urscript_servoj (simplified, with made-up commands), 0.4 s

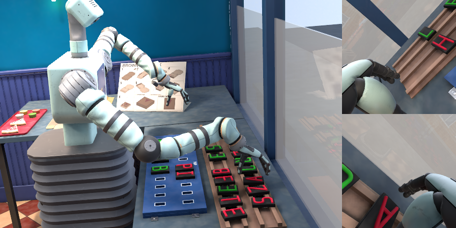R joints 43 21 -22 68 36 -78 56, 624 -206 56, 0 0 -100, 99 -13 0, 81, tips 12 -9 103, 18 88 105, 4 88 105. L joints 31 109 -59 126 52 -33 75, 377 421 157, 1 0 -100, -100 0 -1, 81, tips 13 9 104, 18 -87 105, 3 -89 105. Torso joints 308. Base. Camera 349 -1604 743, 0 95 -30, 100 -2 -8
right: servoj([0.7529, 0.3681, -0.3888, 1.1879, 0.6252, -1.3639, 0.9839])
right: rq_move(0)
right: set_thumb([0.012, -0.009, 0.103])
right: set_index([0.018, 0.088, 0.105])
right: set_middle([0.004, 0.088, 0.105])
left: servoj([0.5435, 1.8977, -1.0297, 2.2009, 0.9145, -0.5694, 1.3011])
left: rq_move(0)
left: set_thumb([0.013, 0.009, 0.104])
left: set_index([0.018, -0.087, 0.105])
left: set_middle([0.003, -0.089, 0.105])
set_torso([0.308])
set_base([0.000, 0.000, 0.0000])

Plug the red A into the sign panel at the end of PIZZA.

right: servoj([0.7515, 0.3625, -0.3939, 1.1698, 0.6096, -1.3462, 0.9891])
right: set_index([0.018, 0.087, 0.105])
right: set_middle([0.004, 0.089, 0.105])
left: set_index([0.018, -0.088, 0.105])
left: set_middle([0.004, -0.089, 0.105])
